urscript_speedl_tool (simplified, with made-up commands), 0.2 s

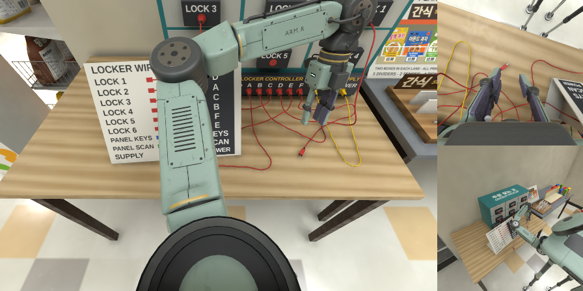R 263 402 399, -1 97 -26, -96 -8 -26, 36. Base. Head 0 53. Camera 561, 0 80 60, 100 0 0

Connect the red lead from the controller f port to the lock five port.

speedl(in_tool([-0.023, -0.038, 0.120, -0.22, -0.07, 1.34]), a=5)
rq_move(178)
set_base([0.000, 0.000, 0.00])
set_head([0.00, 0.00])
